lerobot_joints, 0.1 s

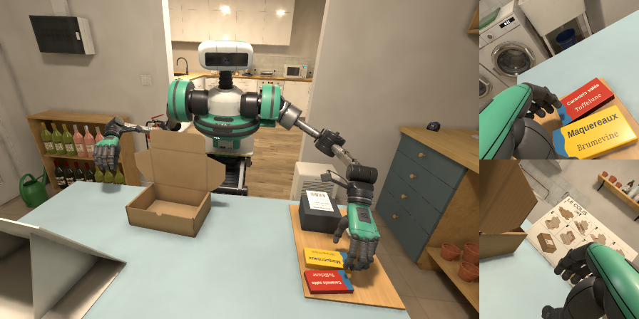R joints -32 23 57 133 92 -59 -42, 352 -402 922, 47 16 -87, 82 29 50, 47, tips 15 16 124, 21 78 125, 4 78 126, -13 78 122, -28 81 109. L joints 44 59 -27 81 67 -57 12, 610 416 866, 5 -18 -98, -100 -6 -4, 74, tips 15 -2 124, 21 -91 125, 4 -92 125, -13 -92 122, -27 -91 108. Torso joints 220. Base. Camera 1077 160 1341, -90 -7 -43, -10 99 4
{"right_j1.pos": -32.3, "right_j2.pos": 22.5, "right_j3.pos": 56.6, "right_j4.pos": 133.2, "right_j5.pos": 91.8, "right_j6.pos": -59.3, "right_j7.pos": -41.9, "right_grip.pos": 49, "right_thumb_x.pos": 15.0, "right_thumb_y.pos": 15.8, "right_thumb_z.pos": 124.5, "right_index_x.pos": 21.0, "right_index_y.pos": 78.0, "right_index_z.pos": 125.4, "right_middle_x.pos": 3.7, "right_middle_y.pos": 77.5, "right_middle_z.pos": 125.6, "right_ring_x.pos": -12.6, "right_ring_y.pos": 78.1, "right_ring_z.pos": 121.8, "right_little_x.pos": -27.7, "right_little_y.pos": 80.5, "right_little_z.pos": 109.0, "left_j1.pos": 44.4, "left_j2.pos": 59.5, "left_j3.pos": -27.2, "left_j4.pos": 81.2, "left_j5.pos": 67.1, "left_j6.pos": -57.3, "left_j7.pos": 11.6, "left_grip.pos": 78, "left_thumb_x.pos": 15.3, "left_thumb_y.pos": -2.2, "left_thumb_z.pos": 124.0, "left_index_x.pos": 21.3, "left_index_y.pos": -91.4, "left_index_z.pos": 125.2, "left_middle_x.pos": 3.8, "left_middle_y.pos": -91.9, "left_middle_z.pos": 125.1, "left_ring_x.pos": -12.7, "left_ring_y.pos": -92.1, "left_ring_z.pos": 121.6, "left_little_x.pos": -27.2, "left_little_y.pos": -91.5, "left_little_z.pos": 108.4, "t1.pos": 220.0, "forward.pos": 0.0, "left.pos": 0.0, "turn_left.pos": 0.0}

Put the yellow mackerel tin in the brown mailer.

{"right_j1.pos": -32.3, "right_j2.pos": 22.5, "right_j3.pos": 56.6, "right_j4.pos": 133.2, "right_j5.pos": 91.8, "right_j6.pos": -59.3, "right_j7.pos": -41.9, "right_grip.pos": 48, "right_thumb_x.pos": 14.8, "right_thumb_y.pos": 16.5, "right_thumb_z.pos": 124.2, "right_index_x.pos": 21.0, "right_index_y.pos": 78.0, "right_index_z.pos": 125.4, "right_middle_x.pos": 3.8, "right_middle_y.pos": 77.5, "right_middle_z.pos": 125.6, "right_ring_x.pos": -12.6, "right_ring_y.pos": 77.8, "right_ring_z.pos": 121.3, "right_little_x.pos": -27.9, "right_little_y.pos": 80.3, "right_little_z.pos": 108.7, "left_j1.pos": 43.9, "left_j2.pos": 59.9, "left_j3.pos": -26.9, "left_j4.pos": 80.9, "left_j5.pos": 67.2, "left_j6.pos": -56.9, "left_j7.pos": 11.8, "left_grip.pos": 78, "left_thumb_x.pos": 15.4, "left_thumb_y.pos": -2.2, "left_thumb_z.pos": 124.0, "left_index_x.pos": 21.0, "left_index_y.pos": -91.1, "left_index_z.pos": 125.6, "left_middle_x.pos": 3.8, "left_middle_y.pos": -92.1, "left_middle_z.pos": 124.9, "left_ring_x.pos": -12.7, "left_ring_y.pos": -92.3, "left_ring_z.pos": 121.6, "left_little_x.pos": -27.5, "left_little_y.pos": -93.6, "left_little_z.pos": 108.1, "t1.pos": 220.0, "forward.pos": 0.1, "left.pos": 0.1, "turn_left.pos": 0.0}
